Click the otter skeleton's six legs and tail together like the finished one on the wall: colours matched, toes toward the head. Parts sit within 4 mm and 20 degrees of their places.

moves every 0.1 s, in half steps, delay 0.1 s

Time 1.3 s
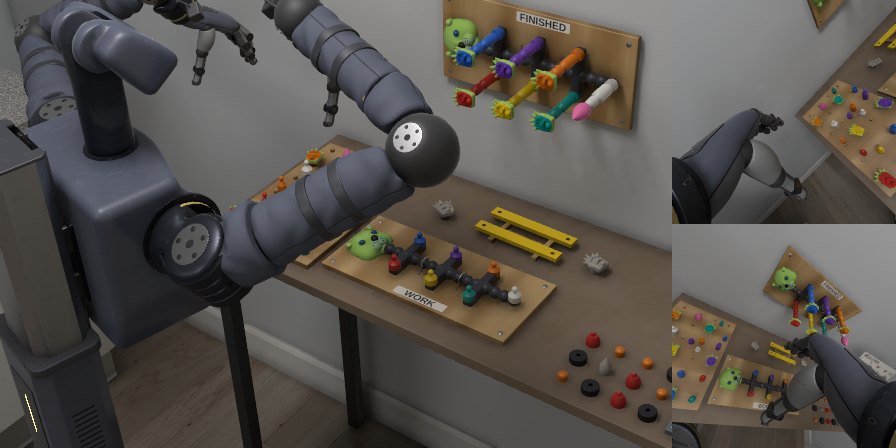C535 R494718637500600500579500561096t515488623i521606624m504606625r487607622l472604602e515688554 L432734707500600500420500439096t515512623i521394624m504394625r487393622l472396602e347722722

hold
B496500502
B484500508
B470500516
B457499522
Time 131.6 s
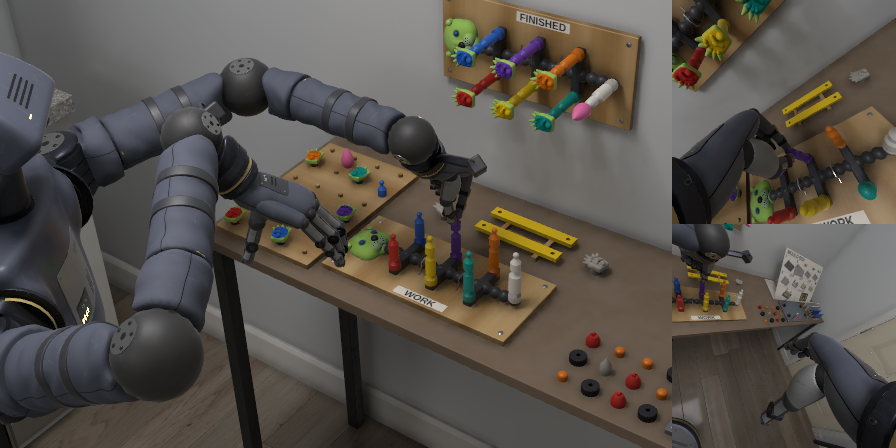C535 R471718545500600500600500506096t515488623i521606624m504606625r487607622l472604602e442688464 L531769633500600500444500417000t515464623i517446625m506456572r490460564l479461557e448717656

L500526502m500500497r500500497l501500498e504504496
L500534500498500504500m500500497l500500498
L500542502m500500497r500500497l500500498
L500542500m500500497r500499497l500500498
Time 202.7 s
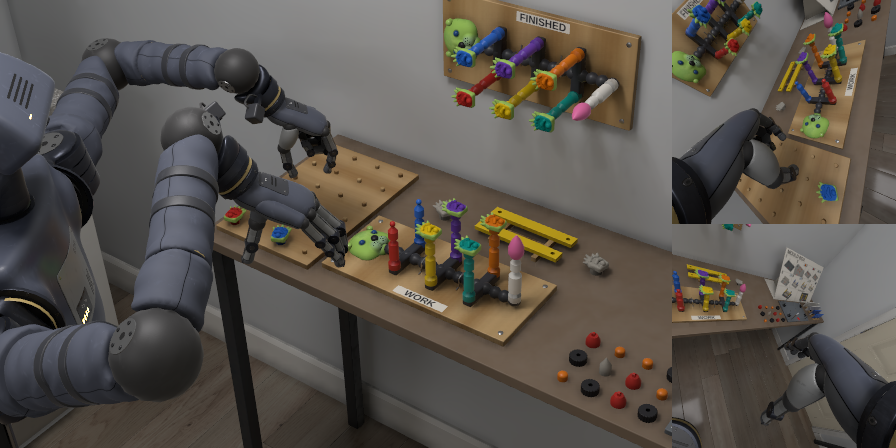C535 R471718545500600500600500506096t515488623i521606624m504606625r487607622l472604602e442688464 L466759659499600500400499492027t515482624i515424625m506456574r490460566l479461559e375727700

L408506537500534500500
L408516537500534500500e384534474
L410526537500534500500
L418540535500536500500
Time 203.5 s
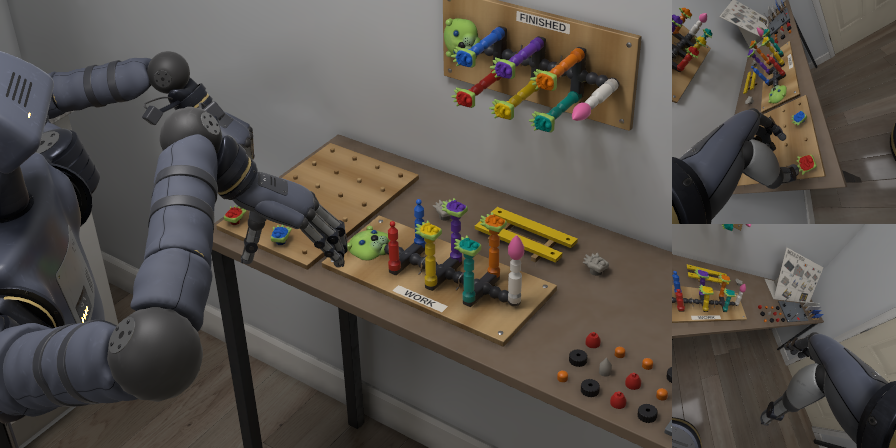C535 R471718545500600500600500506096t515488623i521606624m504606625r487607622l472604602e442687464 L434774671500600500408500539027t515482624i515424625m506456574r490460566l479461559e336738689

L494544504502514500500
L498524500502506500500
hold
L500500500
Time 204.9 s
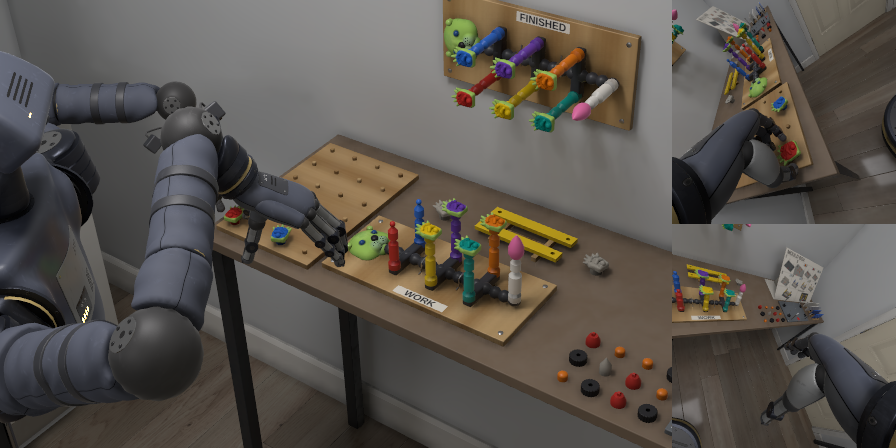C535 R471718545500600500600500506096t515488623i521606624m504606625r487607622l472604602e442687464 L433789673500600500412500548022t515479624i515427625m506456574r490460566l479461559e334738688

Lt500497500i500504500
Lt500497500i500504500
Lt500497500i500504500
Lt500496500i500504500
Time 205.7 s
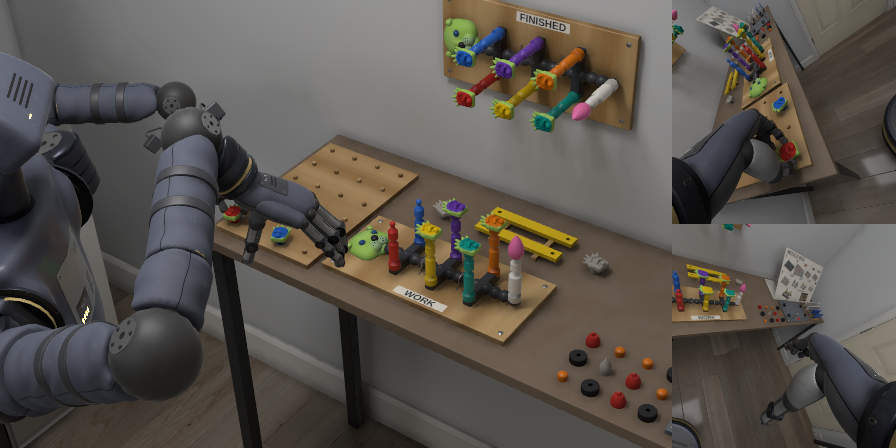C535 R471718545500600500600500506096t515488623i521606624m504606625r487607622l472604602e442688464 L433788672500600500412500548015t515474625i515433626m506456574r490460566l479461559e334738688

L504448498500482500500t501483495i502516495m500500497e496496498
L510434493500474502500t501482495i502517495m500500497r500500497e502496504
L517424489500468502500t502483495m500500497r500500497l501499498
L529424482500466502500m500500497l501499498
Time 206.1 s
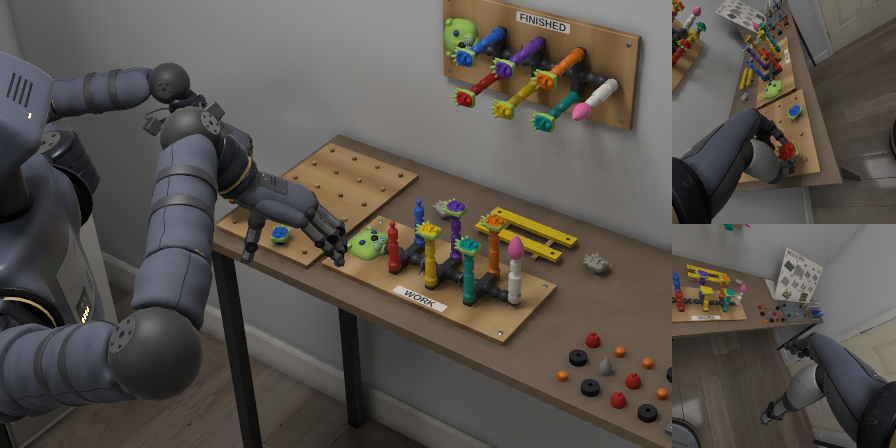C535 R471718545500600500600500506096t515488623i521606624m504606625r487607622l472604602e442687464 L435773671499600500405500531012t515473624i515434625m506456569r491460562l479460556e335738688

L541430476500466502500m500500497r500500497l501499498
L554440467500466502500m500500497l500500498
L562452462500466502500m500500497r499500497l500500498
L568466458500466500500
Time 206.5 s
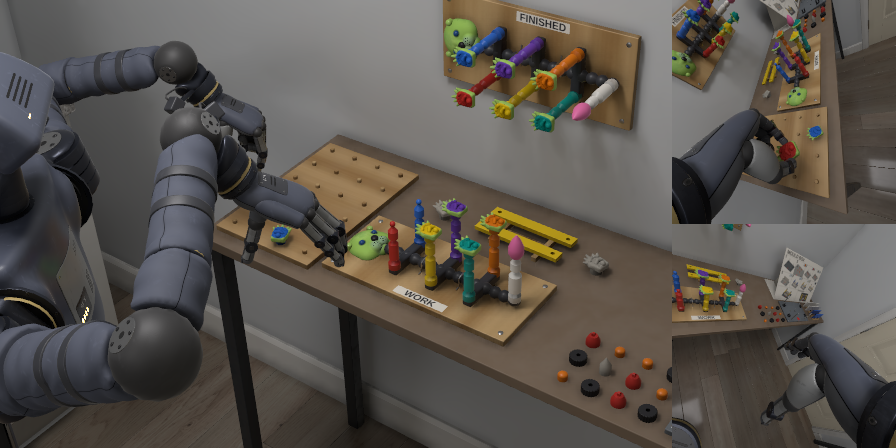C535 R471718545500600500600500506096t515488623i521606624m504606625r487607622l472604602e442687464 L444761666498600500400498509012t515473624i515434625m506456566r491460559l479460554e345733694

L574476456500466500500m500500497r500499498l500500498
L576484454500466502500
L576492454500464502500
L576498454500464500500m500499499r499499499l500499499
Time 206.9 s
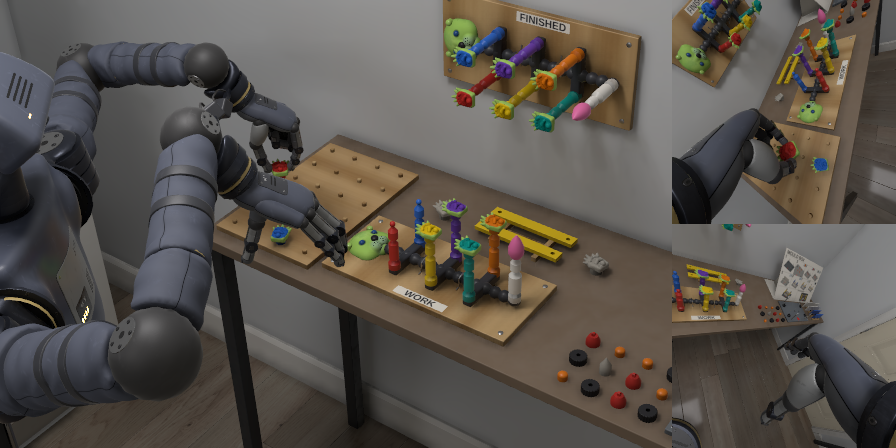C535 R471718545500600500600500506096t515488623i521606624m504606625r487607622l472604602e442687464 L462756655497600500402497479012t515473624i515434625m507456563r491459557l479460552e378726700

L575500452498466500500e623474483
L574500454498466500500
L576498454500466500500i503517495r500498499
L576502454500466500500
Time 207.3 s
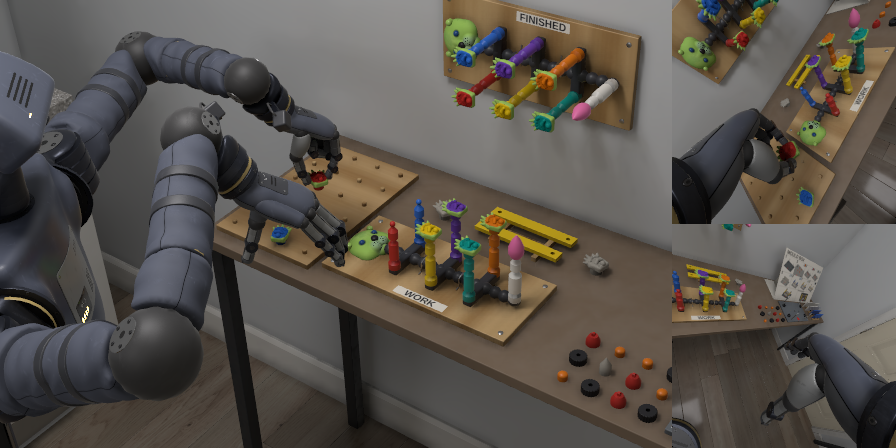C535 R471718545500600500600500506096t515488623i521606624m504606625r487607622l472604602e442687464 L479756645497600498411496455013t515473624i515434625m507455562r490458556l478459551e404721695

L576502454500466500500
L574504454500466502500e599484440
L572504454500466502500e591482435
L566504458500468500500
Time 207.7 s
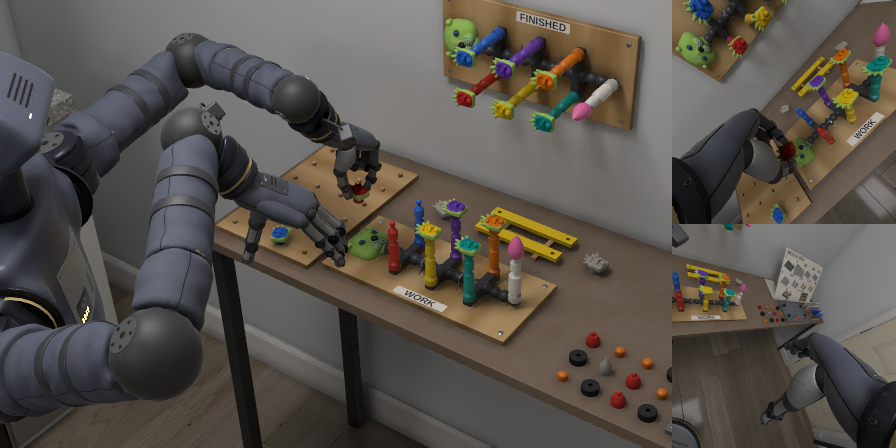C535 R471718545500600500600500506096t515488623i521606624m504606625r487607622l472604602e442688464 L495757635496600497426495433013t515473624i515434625m507455562r490457555l478459551e427717682

L556508465500472500500
L537518478500480500500
L521522489500488498500
L508514496500494498500
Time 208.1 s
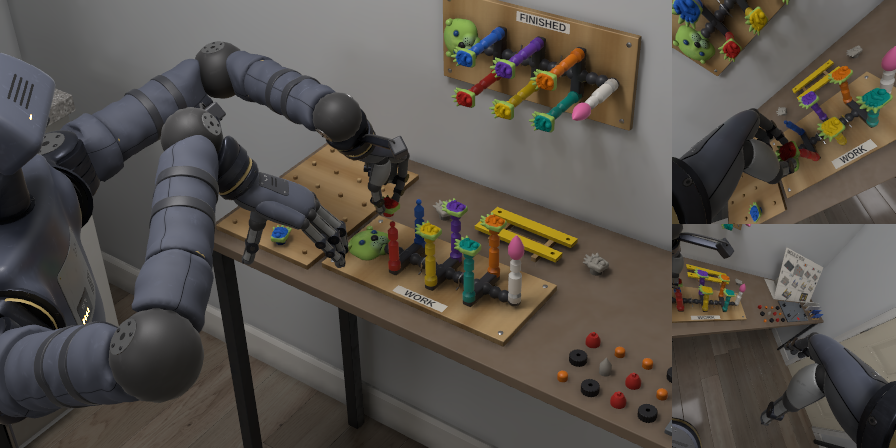C535 R471718545500600500600500506096t515488623i521606624m504606625r487607622l472604602e442688464 L504760629497600496437495422013t515473624i515434625m507455562r490457555l478459551e437718672

L502504498
hold
hold
L500504502500498498500
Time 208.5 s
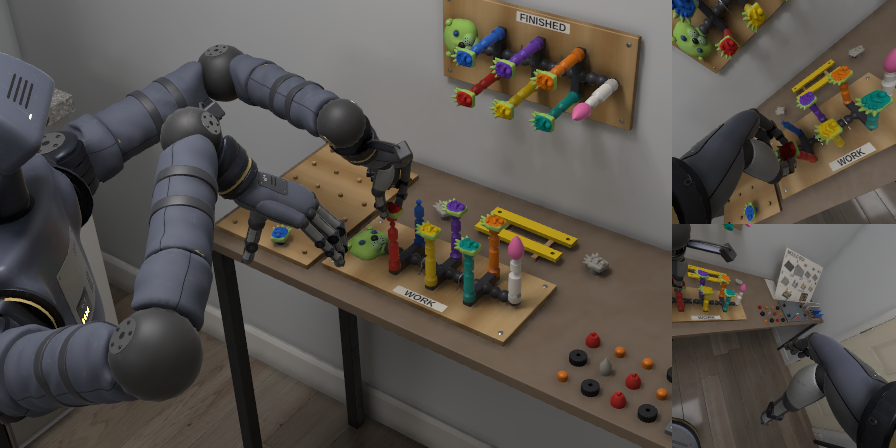C535 R471718545500600500600500506096t515488623i521606624m504606625r487607622l472604602e442688464 L505761629497600496438495422013t515473624i515434625m507455562r490457555l478459551e437718672

L500510504502496498500t501482495i503518494
L500516504
L500516500
L498516500
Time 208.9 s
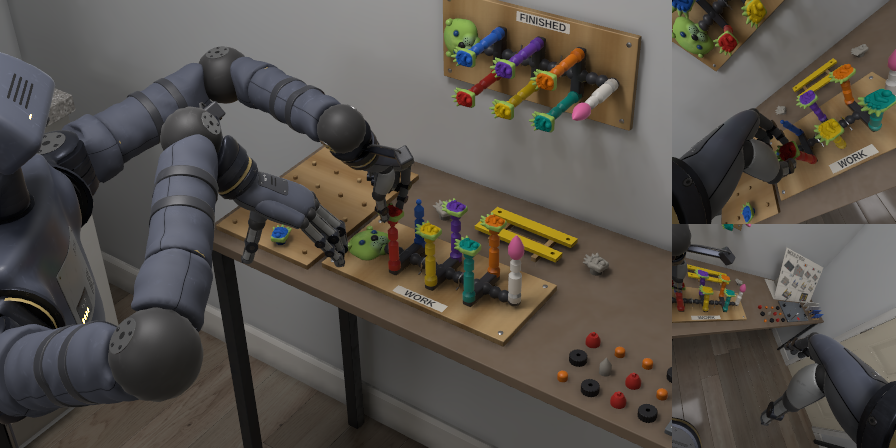C535 R471718545500600500600500506096t515488623i521606624m504606625r487607622l472604602e442688464 L505764630498600497440497420013t514473624i516435625m507455562r490457555l478459551e437720672

L498516500500500502500
L500516502
L500518502
L500518502
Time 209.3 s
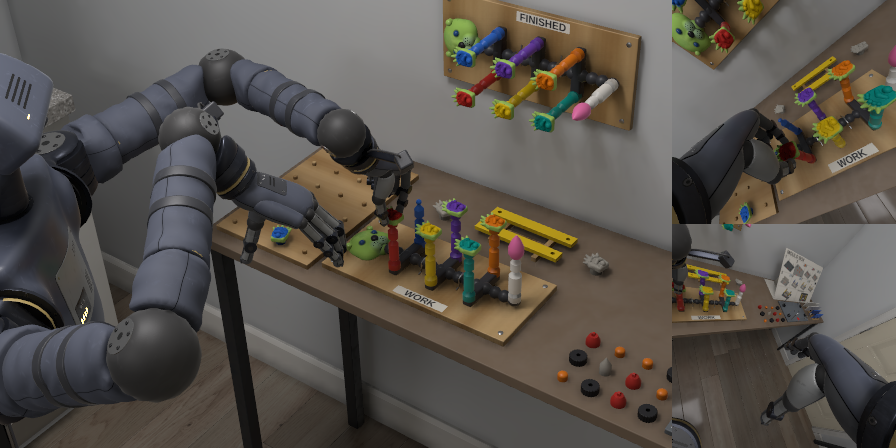C535 R470718545500600500600500506096t515488623i521606624m504606625r487607622l472604602e442688464 L505765630498600497440497420013t514473624i516435625m507455562r490457555l478459551e437720672

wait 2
L500510502t503481495
L500506500t503486496i501513496
L500504500500500500500t501495499i500504499
L500502500t500501500i500499500
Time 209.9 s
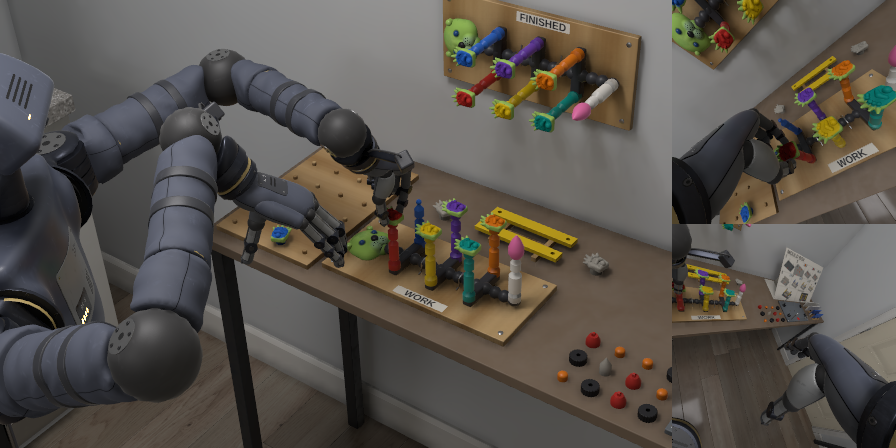C535 R471718545500600500600500506096t515488623i521606624m504606625r487607622l472604602e442688464 L505765630498600497440496420013t514474624i516435625m507455562r490457555l478459551e437720672

Lt500502500i501498500
L500500500t500503500i501497500
Lt500504500i500496500
L500496500t500508500i499492500m500501505r500502504l500500503
L498488500t501506500m500501506r500501503l500501503
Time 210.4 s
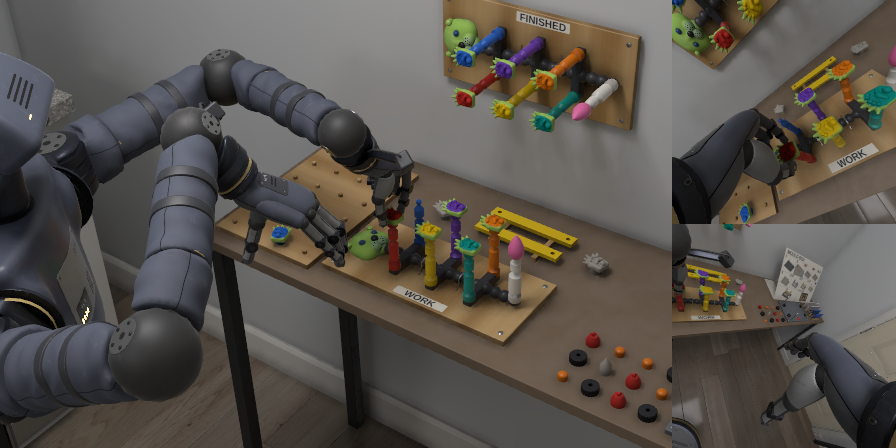C535 R471718545500600500600500506096t515488623i521606624m504606625r487607622l472604602e442688464 L505765630498600497440496420020t514477624i517430625m507455562r490457556l478459551e437720672

L496482502500502500500i499495500m500499507r500502507l501502506
L488478507500508500500m500500506r500501504l500501504e485486515
L475478513500518500500m500500505l500500503e471486528
L457484522500526500500m500501504r500500502l500500502e452492545
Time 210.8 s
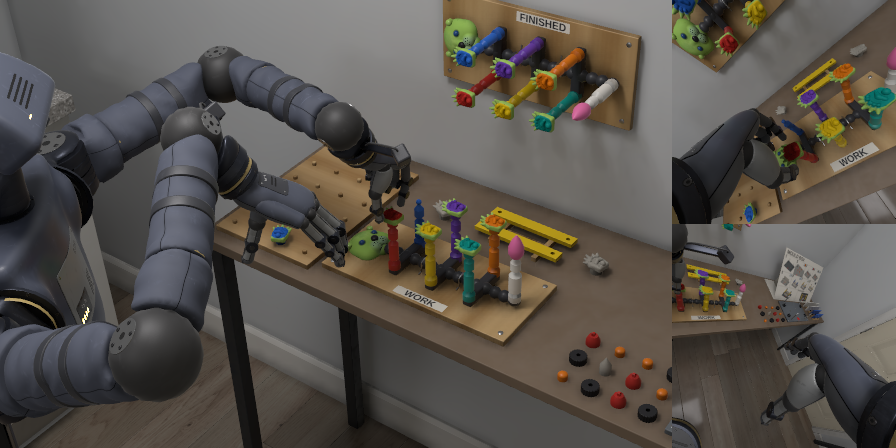C535 R471718545500600500600500506096t515488623i521606624m504606625r487607622l472604602e442687464 L503761631498600497436496423027t515482624i515424625m507456571r490459562l478460557e434718675

L444490529500532498500r500500502
L436492532502536498500r500500502
L434494534502536500500r500500502l501500501
L434498534500534500500r500500502
